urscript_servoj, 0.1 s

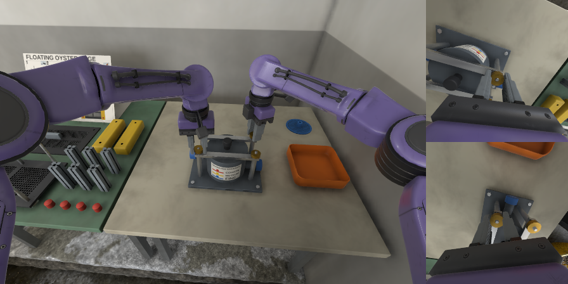R joints 114 17 65 59 -28 -106 -40, 623 -131 145, 0 0 -100, -94 -34 0, 27. L joints 136 2 37 75 -3 -84 65, 551 50 146, -1 0 -100, -6 100 0, 27. Torso joints 614. Base. Camera 134 0 556, 74 1 -68, 1 -100 0
servoj([1.9860, 0.2985, 1.1348, 1.0236, -0.4900, -1.8574, -0.7049]) # right
rq_move(182) # right
servoj([2.3772, 0.0339, 0.6502, 1.3143, -0.0577, -1.4614, 1.1378]) # left
rq_move(182) # left
set_torso([0.614])
set_base([0.000, 0.000, 0.0000])

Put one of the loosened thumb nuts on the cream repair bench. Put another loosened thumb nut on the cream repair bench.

servoj([1.9074, 0.3232, 1.2942, 1.0090, -0.5765, -1.9563, -1.3434]) # right
rq_move(255) # right
servoj([2.4462, -0.0746, 0.5003, 1.3098, 0.1281, -1.4095, 1.7062]) # left
rq_move(255) # left
set_base([0.000, 0.000, 0.0001])
